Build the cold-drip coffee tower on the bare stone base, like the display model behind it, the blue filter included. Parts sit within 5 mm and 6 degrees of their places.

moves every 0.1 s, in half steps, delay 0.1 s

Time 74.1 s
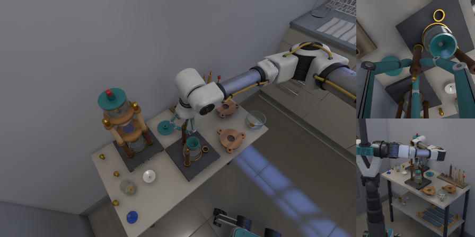C556 R504669349493600506461503408017t500486699i513508699m487508699e599592361

R502512498
R502512498
R502510498
R502508498
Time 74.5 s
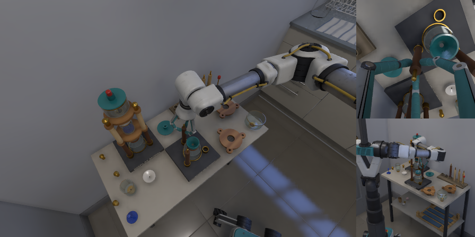C556 R504672349493600506461503408017t500486699i513508699m487508699e599593361

hold
Ri482490492m518493493
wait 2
Rt500507498i487493495m512495496
R499498496t500502499i496498499m504498499
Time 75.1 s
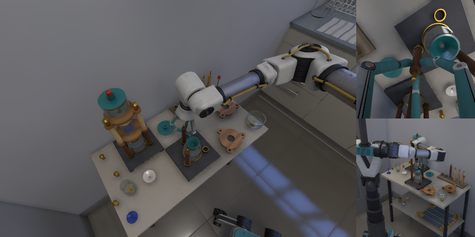C556 R504672349493600506461503408017t500486699i513508699m487508699e599594361

Rt500499500i501500500m499500500
Rt500499500i501501500m499501500
R502496498t500498500i501501500m498501500
R502494498t500498500i502501500m498501500
R502482498t500493500i505503500m495503500
R502468498t500492500i507503500m494503500
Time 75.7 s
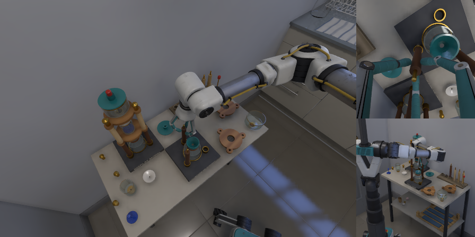C556 R504672349493600506461503408023t500483699i516510699m484510699e599593361

R502444498
R502426498
R502416500t500499501
R503418504t500499501i499500500
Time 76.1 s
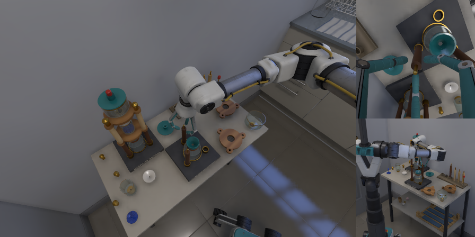C556 R504664349493600506461503408037t500476699i522512700m478512699e599590362

R503432526502500500500t500503499i494497498m506497498e505468507
R507448552t500501500i499500500m501500500
R511464585
R514470613m497501501
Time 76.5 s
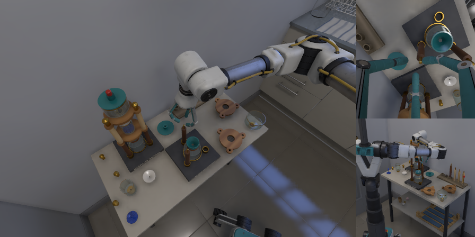C556 R504654354493599507461504408032t500477699i519511699m481511699e601586363

R515476631502500500500
R517478639
R517484643
R519490643
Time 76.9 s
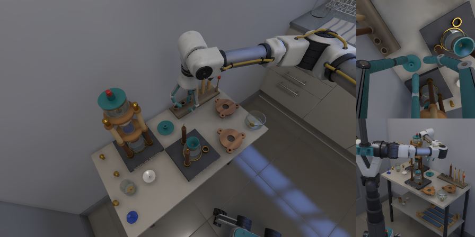C556 R507651374493600507461504408035t500476700i521512699m479512699e604583364

R519498643504502501500
R519506643
R517510643e473494499
R517514639e462498494
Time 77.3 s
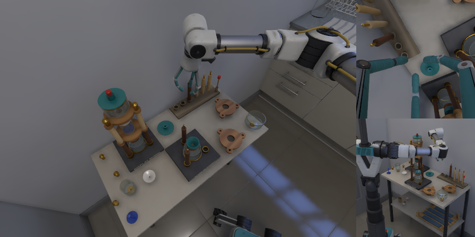C556 R509651397493599508460504408035t500476700i521512699m479512699e602583364

R516518627504500499500e456502492
R515520607e454506490
R511526573
R508526543504500501500
